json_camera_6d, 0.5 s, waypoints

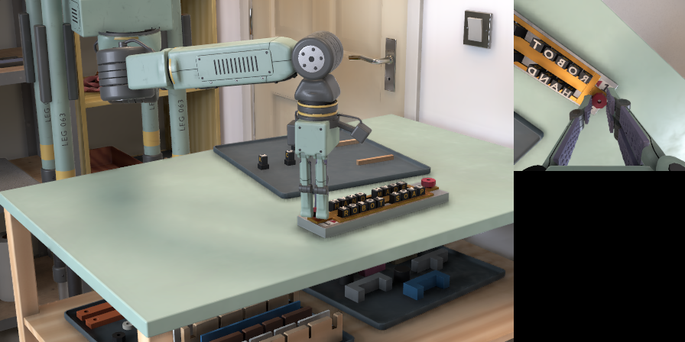R 100 53 1404, 2 95 31, -34 30 -89, 23. Base. Camera 534, -2 -95 -31
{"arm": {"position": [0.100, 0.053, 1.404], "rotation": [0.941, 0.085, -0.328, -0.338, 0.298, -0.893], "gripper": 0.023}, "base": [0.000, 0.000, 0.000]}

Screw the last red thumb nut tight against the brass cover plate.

{"arm": {"position": [0.100, 0.054, 1.403], "rotation": [0.112, 0.304, -0.946, -0.994, 0.055, -0.100], "gripper": 0.012}, "base": [0.000, 0.000, 0.000]}
